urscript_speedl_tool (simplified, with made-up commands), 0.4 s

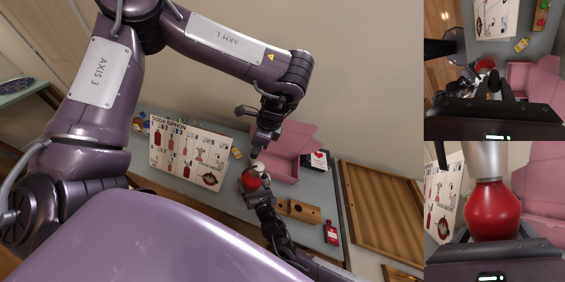R 171 618 260, -21 17 96, 98 0 21, 93. L 161 415 294, 0 100 0, 43 0 90, 26. Base. Camera 726, 0 79 62, 100 0 0

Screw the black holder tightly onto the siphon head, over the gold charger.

right: speedl(in_tool([0.000, 0.000, 0.000, 0.00, 0.00, 0.00]), a=5)
right: rq_move(64)
left: speedl(in_tool([0.000, 0.000, 0.002, 0.01, 0.02, 2.09]), a=5)
left: rq_move(254)
set_base([0.000, 0.000, 0.000])
